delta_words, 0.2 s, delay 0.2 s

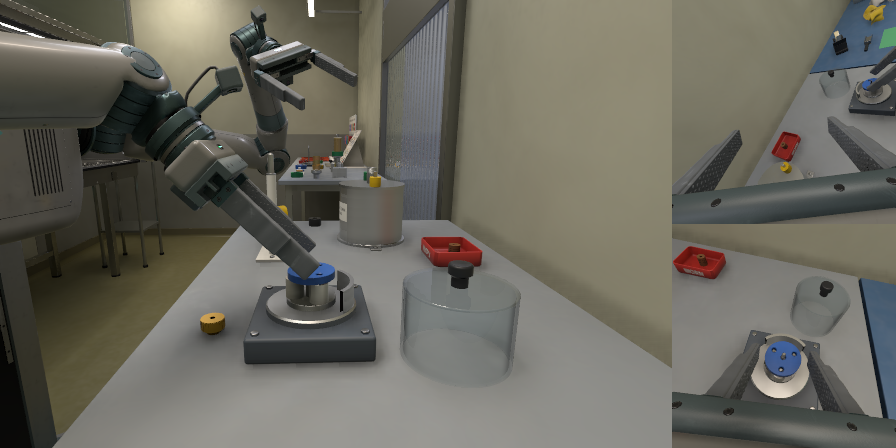R -38 139 443, 70 71 6, 10 -1 -99, 71. L -19 -84 805, 69 44 -58, -73 37 -58, 128. Base. Camera 1088, 0 22 97, 100 0 0

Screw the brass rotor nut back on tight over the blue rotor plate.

R left 46 up 4 near 1 tipnear 5 ccw 8 tipleft 15 close 11 L right 0 B500500500
